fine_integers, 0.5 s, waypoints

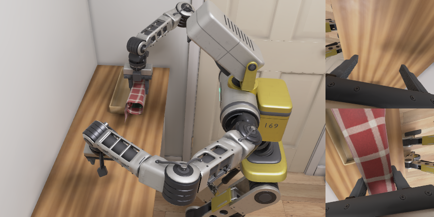R 433 -130 144, 0 0 -100, -100 -3 0, 52. L 474 242 115, 1 -32 -95, 100 1 0, 102. Base. Camera 213 934 952, 9 -76 -64, -99 -11 0
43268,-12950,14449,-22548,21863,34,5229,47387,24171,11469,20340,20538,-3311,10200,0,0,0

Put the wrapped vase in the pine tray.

46060,-25483,13865,-22572,21896,-67,4243,47362,24188,11493,20345,20542,-3305,10200,-4,1,0
